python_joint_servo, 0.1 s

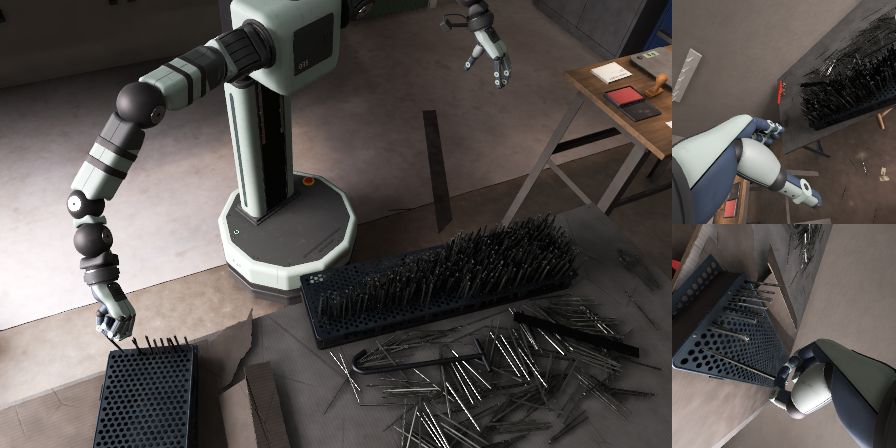R joints 136 70 -51 58 -42 -2 -90, 336 -792 189, 16 -69 -71, 95 30 -7, 0, tips 15 32 91, 16 44 92, 5 37 57, -8 35 51. L joints 152 41 48 113 60 -8 -23, 504 220 409, 0 0 -100, -100 0 0, 81, tips 13 10 103, 18 -89 104, 3 -89 105, -11 -90 102. Torso joints 623. Base. Camera 987 -880 1161, -42 49 -76, 73 68 4
right.servo_j([2.382, 1.214, -0.894, 1.006, -0.731, -0.043, -1.568])
right.gripper.move(0.000)
right.move_thumb(0.015, 0.032, 0.091)
right.move_index(0.016, 0.044, 0.092)
right.move_middle(0.005, 0.037, 0.057)
right.move_ring(-0.008, 0.035, 0.051)
left.servo_j([2.650, 0.713, 0.829, 1.973, 1.040, -0.132, -0.398])
left.gripper.move(0.081)
left.move_thumb(0.013, 0.010, 0.103)
left.move_index(0.018, -0.089, 0.104)
left.move_middle(0.003, -0.089, 0.105)
left.move_ring(-0.011, -0.090, 0.102)
torso.move(0.623)
base.move(0.000, 0.000, 0.000)

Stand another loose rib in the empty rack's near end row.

right.servo_j([2.371, 1.207, -0.891, 1.001, -0.726, -0.054, -1.573])
right.move_thumb(0.015, 0.034, 0.089)
right.move_index(0.016, 0.042, 0.091)
